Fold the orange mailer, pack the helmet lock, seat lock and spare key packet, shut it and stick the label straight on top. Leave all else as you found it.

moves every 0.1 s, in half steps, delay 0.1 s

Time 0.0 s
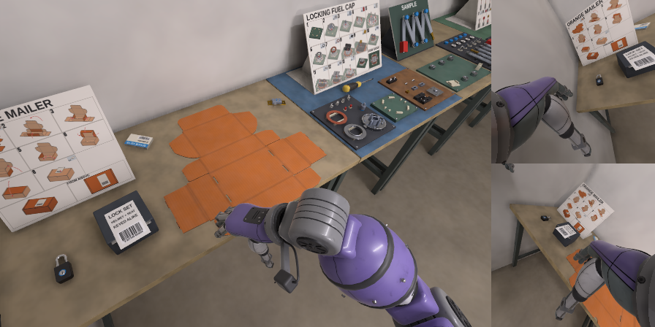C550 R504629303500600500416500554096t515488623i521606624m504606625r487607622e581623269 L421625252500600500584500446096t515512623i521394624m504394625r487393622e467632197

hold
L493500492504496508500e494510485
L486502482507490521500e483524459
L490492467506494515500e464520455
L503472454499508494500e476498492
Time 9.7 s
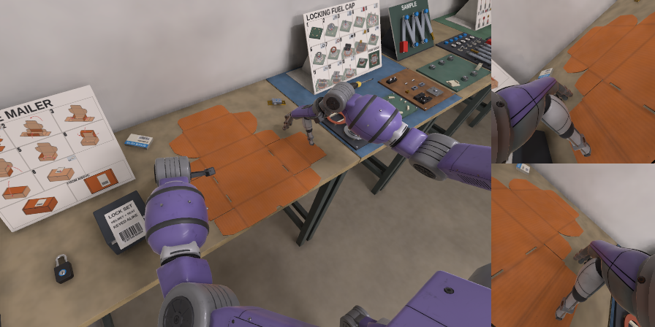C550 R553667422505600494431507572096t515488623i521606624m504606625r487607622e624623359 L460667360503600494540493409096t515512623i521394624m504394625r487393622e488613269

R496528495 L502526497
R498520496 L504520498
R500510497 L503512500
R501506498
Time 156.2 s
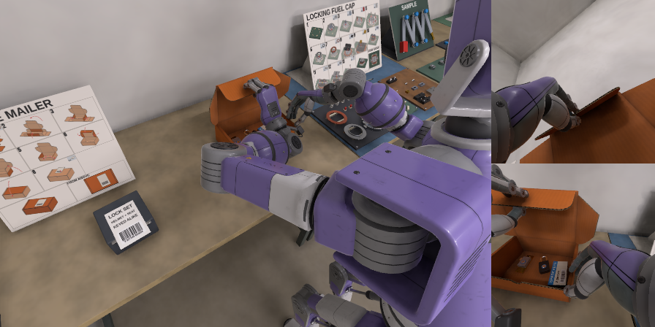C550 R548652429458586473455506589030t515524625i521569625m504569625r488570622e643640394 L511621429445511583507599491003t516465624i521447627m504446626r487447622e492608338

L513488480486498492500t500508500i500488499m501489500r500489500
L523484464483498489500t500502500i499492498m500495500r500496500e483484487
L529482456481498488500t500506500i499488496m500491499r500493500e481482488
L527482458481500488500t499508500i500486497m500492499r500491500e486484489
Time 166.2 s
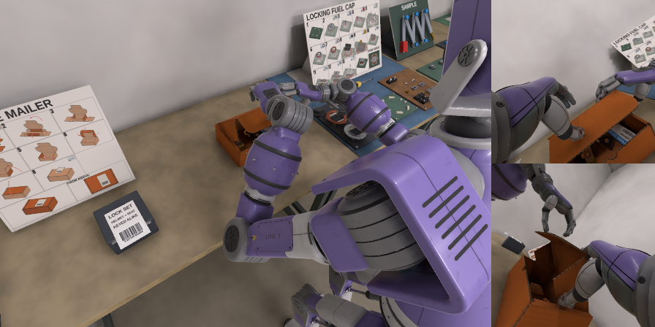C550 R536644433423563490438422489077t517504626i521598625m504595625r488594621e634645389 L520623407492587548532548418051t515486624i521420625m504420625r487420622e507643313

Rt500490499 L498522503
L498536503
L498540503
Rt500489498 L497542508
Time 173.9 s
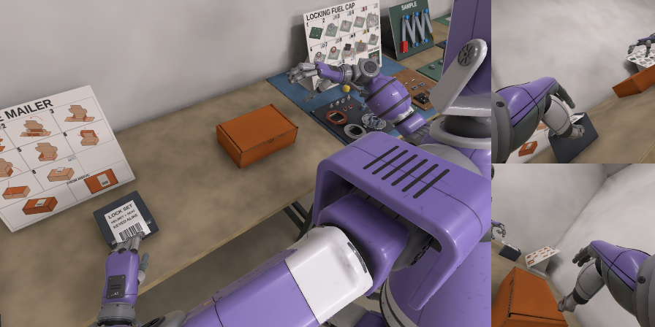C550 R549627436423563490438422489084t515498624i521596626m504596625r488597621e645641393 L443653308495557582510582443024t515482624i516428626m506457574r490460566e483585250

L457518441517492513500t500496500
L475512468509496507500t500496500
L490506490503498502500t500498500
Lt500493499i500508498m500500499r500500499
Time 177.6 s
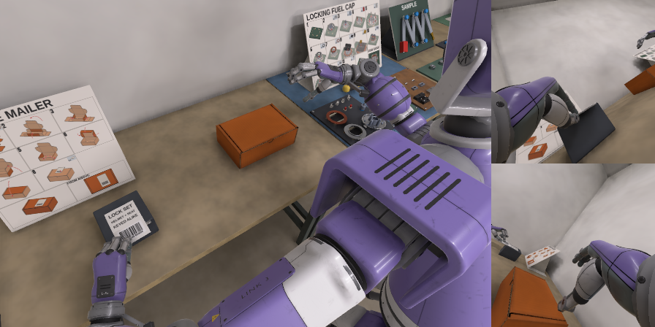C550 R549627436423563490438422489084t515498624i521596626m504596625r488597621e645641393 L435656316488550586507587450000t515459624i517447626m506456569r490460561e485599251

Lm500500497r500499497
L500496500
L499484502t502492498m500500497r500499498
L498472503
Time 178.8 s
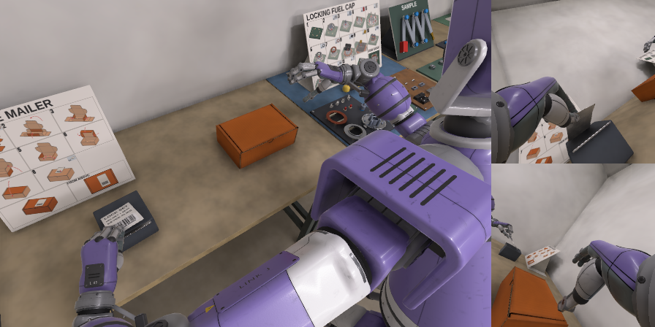C550 R549627436423563490438422489084t515498624i521596626m504596625r488597621e645641393 L434642317488550586507586450000t515459624i517448625m506455563r490458556e483584251

L496444505
L496448505
L498468503
hold
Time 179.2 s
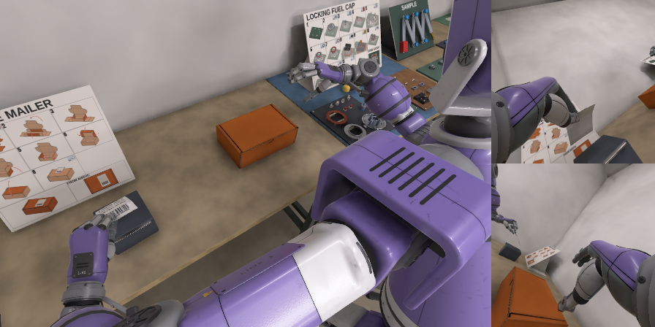C550 R549627436423563490438422489084t515498624i521596626m504596625r488597621e645641393 L433631318488550585507586450000t515459624i517448625m506455563r490458556e482573252

L500500500
hold
R499500502501500496500t500502500i500497500m500497500r500497500 L512498507504504498500
R491504505503498487500t500505500i500498500m500498500 L545494530513514490500
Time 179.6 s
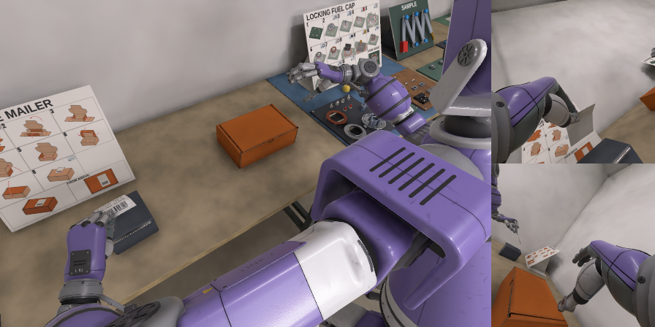C550 R549627436423563490438422489084t515498624i521596626m504596625r488597621e645641393 L433630318488550586507586450000t515459624i517448625m506455563r490458556e482572252

R484508508505496481500t500501500i501500500m500499500r500499500 L575488553519522482500t502493498i501507498r500499500
R483510509504496478500t500502500i500497500m500497500r500497500 L584478565519522479500t502494498
R483510509504496475500t500504500i500498500m500498500r500495500 L583468572518522481500
R483510509504496475500t500500499i500501500m500499500r500499500 L578462576515518484500
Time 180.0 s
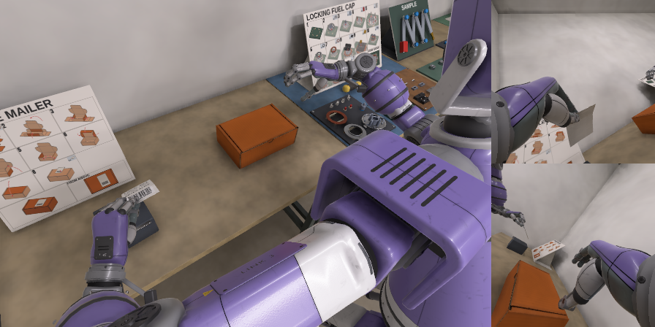C550 R547629437431572490430430485078t515501624i521594626m504594625r488594621e643637398 L447627328504541591511591459000t515459624i516448626m506455563r490457556e482573252

R481510508506496476500t500504500i500496500m500495500r500496500 L574460578513516487500
R481508508506496476500t500504500i500496500r500495500 L572460581511514489500
R481508508506496476500t500506500i500493500m500495500 L570462582511512489500
R481510508506496476500t500505500m500495500r500495500 L569464584509508489500
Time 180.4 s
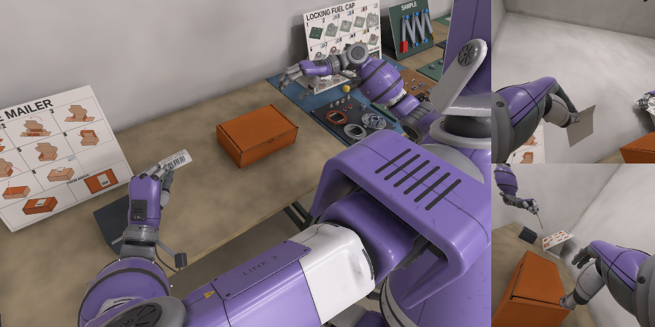C550 R543632439445583491419445481070t515505624i521590626m504589625r488589621e639631405 L464618345519530593516593467000t515459624i517448626m506455563r490457556e482574252

R481510508504496475500t500505500i500496500m500495500r500495500 L569468584507506491500
R480508510504498475500t500505500i500496500m500495500 L570472590507504491500
R481508508506498476500t500505500i500496500m500495500r500495500 L569478591505502491500
R479510507506496476500t500504500i500496500m500495500 L570486592503500492500
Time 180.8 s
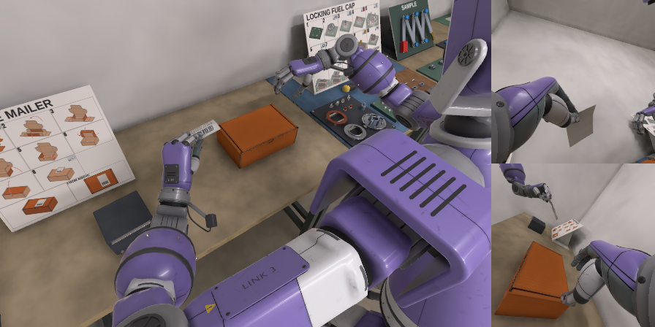C550 R540634441462592493411461477058t515511624i521585626m504583625r488583621e633625411 L479611363525522594521594472000t515459624i517448626m506455563r490457556e482585252

R479512507506496476500t500504500i500495500m500495500r500495500 L570496592502498494500
R480512510506496476500t500504500i500495500m500496500 L570506592499496494500
R480510510506496476500t500504500i500495500m500495500r500495500 L570516592498492496500
R481510508506496476500t500504500i500494500m500496500 L570530590497488498500
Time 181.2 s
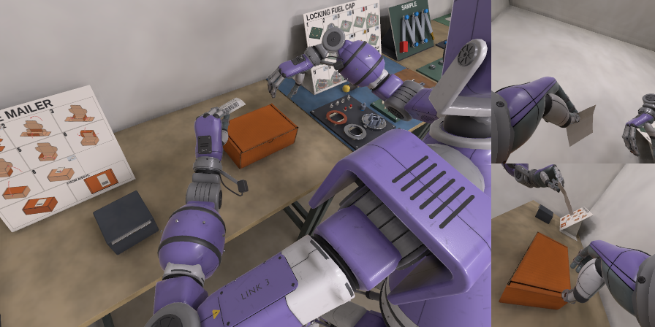C550 R536637443479598496406478473047t515516624i521579626m504577625r488577621e625619415 L494609383526519595527593474000t515459624i517448626m506455563r490457556e485610260

R482510507504496478500t500503500i500494500m500496500r500496500 L567542583494486501500e584640575
R486508505503498482500t500504500 L559548571492482501500e609632569
R489506504503498487500 L550550559492480501500e625614561
R493502502502498491500t500501500 L551562555491478505500e614584555
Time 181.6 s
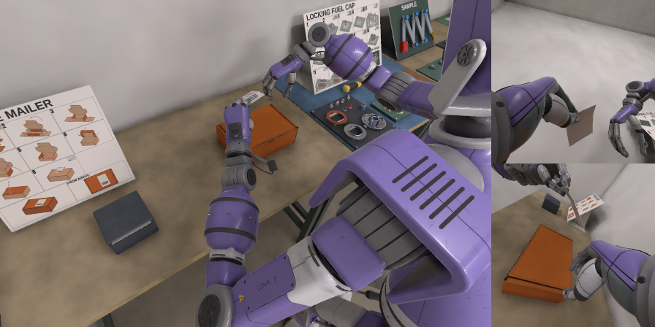C550 R533640445496600498405495470036t515521624i521572626m504572625r488572621e615613417 L508618402515523596530591473000t515459624i517448626m506455563r490457556e507645279

R496500502t500502500i500498500m500499500 L550578554488472509500e583550549
Rt499500500i501500500 L538570542488474506500e553528536
L518536519
Ri500501500 L505510504
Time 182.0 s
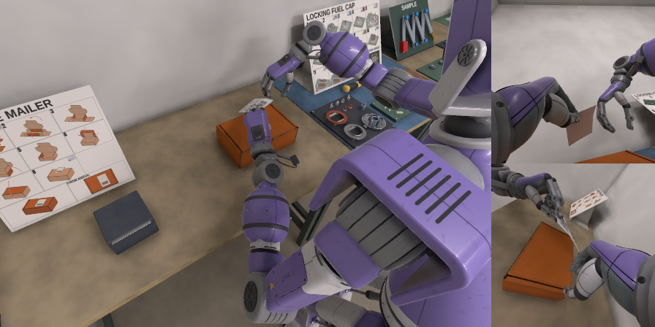C550 R532640445498600499405498469033t515523624i521570626m504571625r488572621e613612417 L516631412498529596531591473000t515459624i517448626m506455563r490457556e519652286

L501502498499500502500
hold
hold
hold
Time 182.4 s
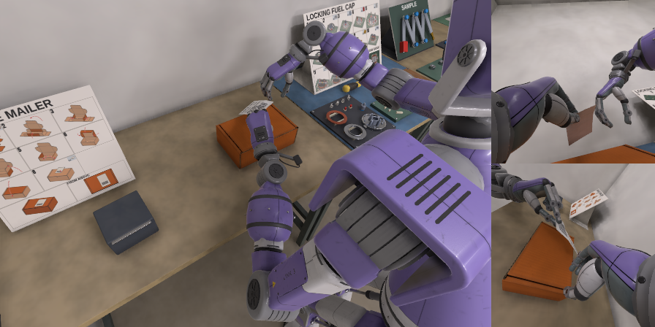C550 R532640445498600499405498469034t515522624i521571626m504571625r488572621e614612417 L517632412496531595531591472000t515459624i517448626m506455563r490457556e520652286

L500510497500506510500
L502520494498512522500
L502524494498516526500
L502522494498516526500
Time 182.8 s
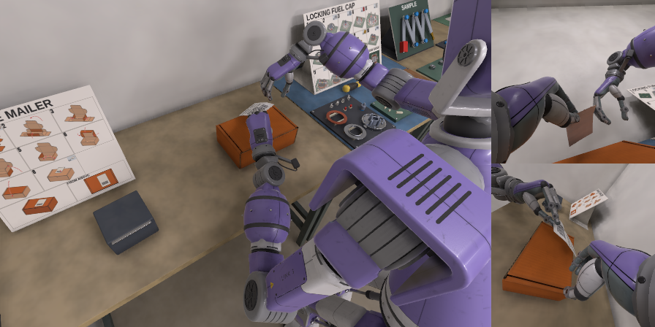C550 R532640445498600499405498469034t515522624i521571626m504571625r488572621e614612417 L517635411499531595520593470000t515459624i517448626m506455563r490457556e513649285

L503524492496516525500
L503522492496516525500
L501512496498510516500
L498504499
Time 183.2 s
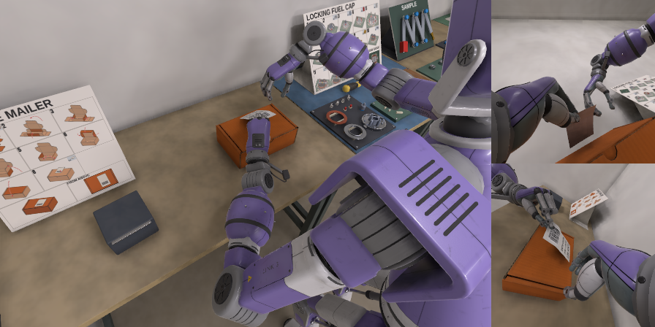C550 R532640445498600499405498469034t515522624i521571626m504571625r488572621e614612417 L518639410503533594501594467000t515459624i517448626m506455563r490457556e502642284

hold
L500500500
hold
L496506502500502497500
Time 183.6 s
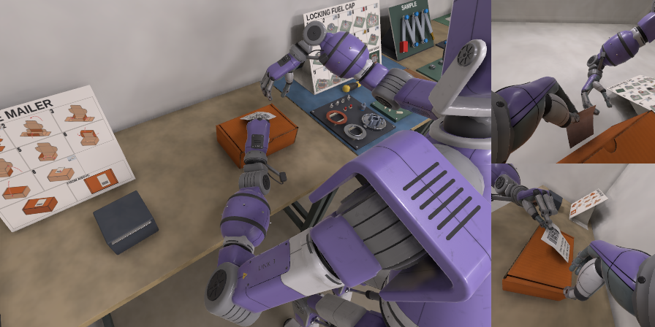C550 R532640445498600499405498469034t515522624i521571626m504571625r488572621e614612417 L518640410504534594498594467000t515459624i517448626m506455563r490457556e500640284

L492512504500504497500
L494518501501504498500
L502524497
L506530492
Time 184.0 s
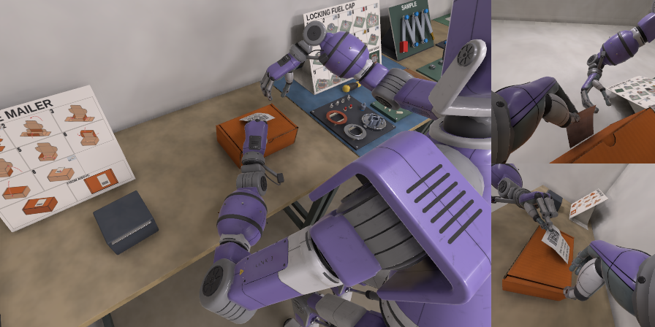C550 R532640445498600499405498469034t515522624i521571626m504571625r488572621e614612417 L517642410506533594499594467000t515459624i517448626m506455563r490457556e498639285

L507532491
L505532491
L505530494
L502520497
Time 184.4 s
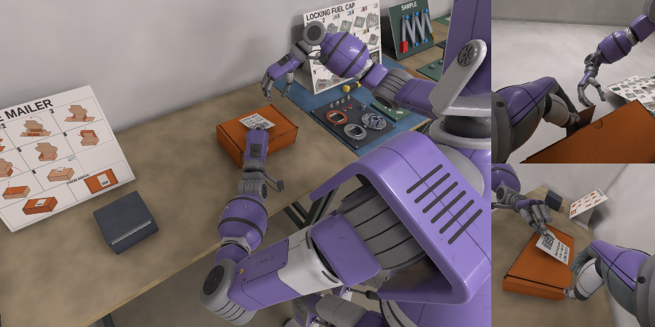C550 R532640445498600499405498469034t515522624i521571626m504571625r488572621e614612417 L518648408506533594499594467000t515459624i517448626m506455563r490457556e498639285

hold
hold
hold
R473512476
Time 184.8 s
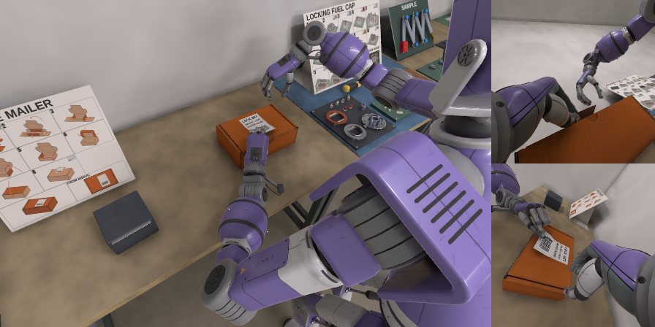C550 R532640445498600499405498469034t515522624i521571626m504571625r488572621e614612417 L519651408506533594499594467000t515459624i516448626m506455563r490457556e499639285

R444524454
R432530444
R433528446
R439528448
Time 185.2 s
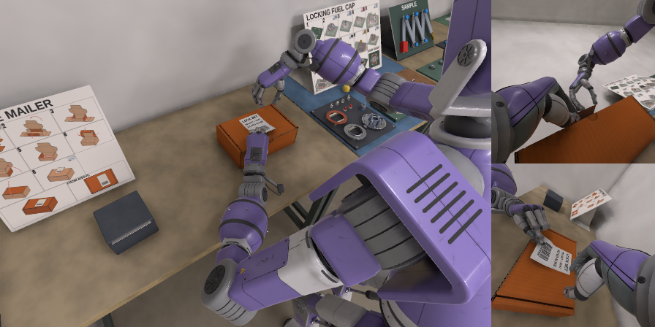C550 R523644437498600499405498469034t515522624i521571626m504571625r488572621e608614414 L519651408506533594499594467000t515459624i516448626m506455563r490457556e499639285

R444532451e468510483
R465534470
R487532490
R498528499
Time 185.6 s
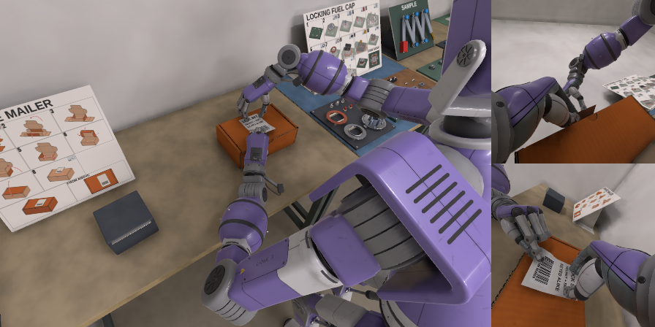C550 R512650428499600499405498469034t515522624i521571626m504571625r488572621e601617411 L518651408506533594499594467000t515459624i516448626m506455563r490457556e499639285

R502524501t500501500 L500498500t502495498i501505498m500500501r500501501
R502524501 L499496502t500498499i500502499m500500501r500501500
Rm500501500 L500494503t501500500i500499500m500500499r500499500
Rt500502501 L500494503t500501500i500499500m500500499r500499499
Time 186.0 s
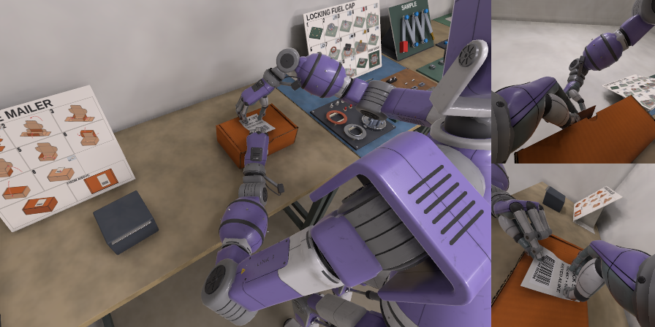C550 R512652428498600499405498469035t515521624i521571626m504571625r488572621e601617410 L519651408506533594499594467000t515459624i516448626m506455564r490458557e499639286

L499494502
L498494503t501501500i500498500
L498494503t501502500i499497500
L499494504t501509500i499491500m500500502r500502503
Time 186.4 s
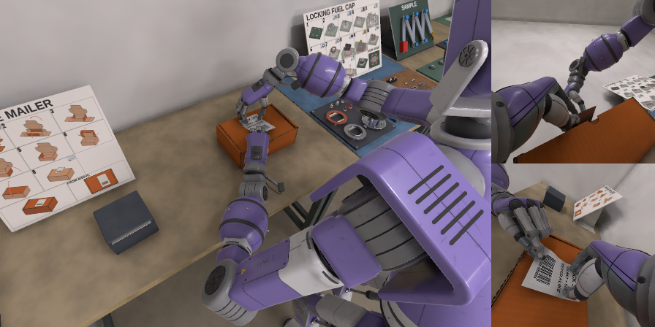C550 R512652428499600499405499469035t515522625i521571626m504571625r488572621e600617410 L519649408506533594499594467000t514461624i517447625m506455563r490457556e499639285

Rt500502500 L499494504t501505500i499496500m500499504r500502505
Lt501509499i499493500m500500504r500501505
L498498503t501511499i499492500m500501507r500501505
Rt500503500 L499498502t501511499r500501505
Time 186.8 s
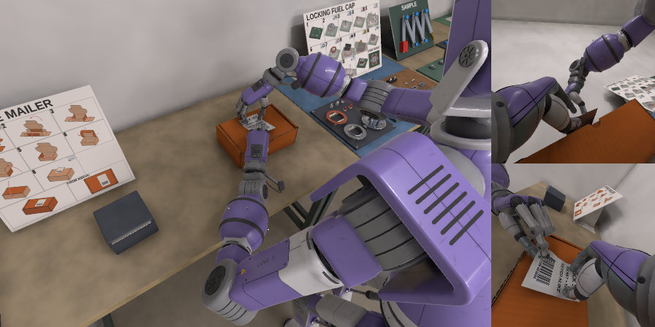C550 R512652428499600499405499469035t515522625i521571626m504571625r488572621e600617410 L519648409506533594499594467006t515469624i516440625m506455567r490458561e499639286

Lt501508499m500500502
Rm500500501 Lt500506500m500500502
hold
L498506499
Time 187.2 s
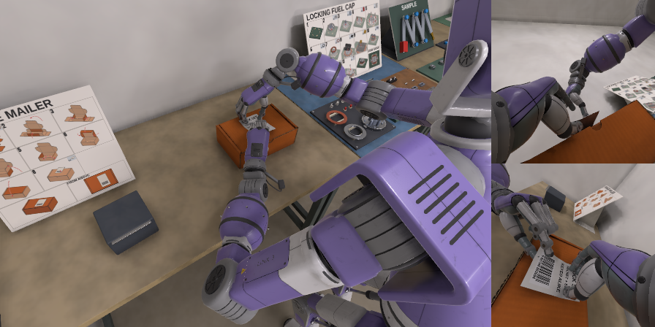C550 R512652428499600499405499469035t515522625i521571626m504571625r488572621e600617410 L519647409506533594499595467016t515476623i515433625m506456572r490459565e499639286

Lt500504501m500500501
L498506499
L503506492t500503501
Rt500504500 L507504488t500503501
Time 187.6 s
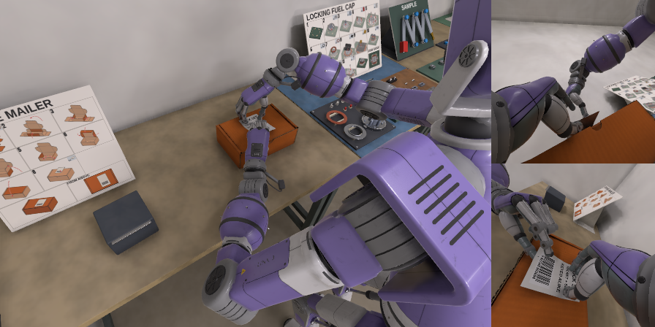C550 R512652428498600500405498469035t515522625i521571626m504571625r488572621e600617410 L519647409506533594499594467017t515476624i515433625m507456574r490459565e499640286

L508502483t501502501
L509502479t502501501
L511502476t503500500
L512500479t504499500
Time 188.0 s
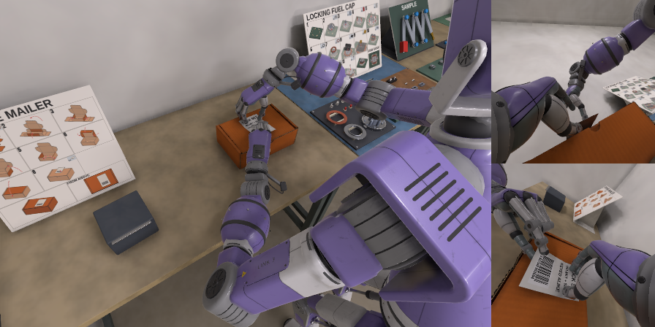C550 R512652428498600499405498469033t517523625i521571626m504571625r488572621e600617410 L520647407506533594499595467018t512478625i515433625m507456574r490459565e499640283

L506500489
Rt498501500 Lt500497500
hold
Rt497501500
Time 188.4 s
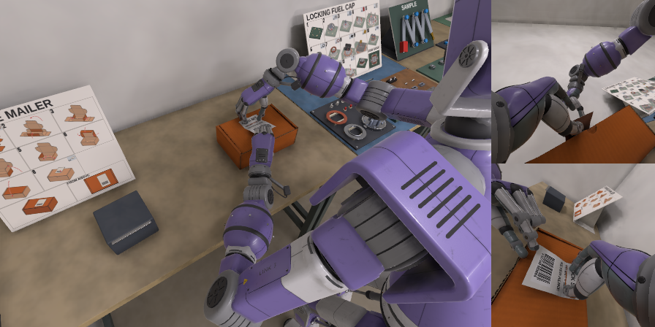C550 R512652428498600499405498469032t517524624i521571626m504571625r488572621e601617410 L522647404506533594499594467016t516476625i515433625m507456574r490459565e500640281

Rt497500500m501502501
Lt500499499
Rt496500500 L498502503
Rt496499500 L496504505
